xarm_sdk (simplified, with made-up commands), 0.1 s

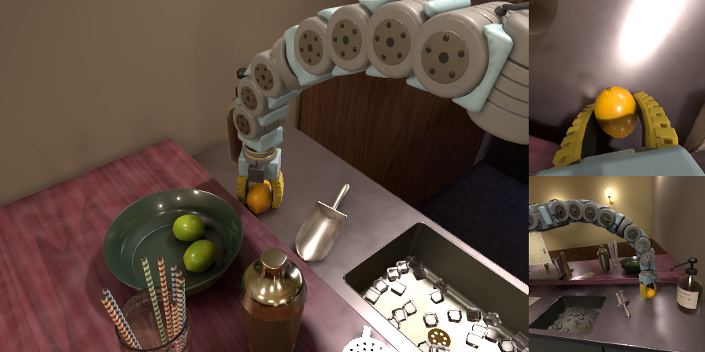R 689 175 13, 0 0 -100, -75 -66 0, 51. Base. Camera 120 615 703, 59 -47 -65, -62 -78 0
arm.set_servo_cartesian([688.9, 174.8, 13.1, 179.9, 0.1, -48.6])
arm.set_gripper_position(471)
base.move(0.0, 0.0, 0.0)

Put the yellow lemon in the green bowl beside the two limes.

arm.set_servo_cartesian([689.2, 174.7, 13.5, 180.0, 0.1, -48.6])
arm.set_gripper_position(417)
base.move(-0.1, -0.1, 0.0)
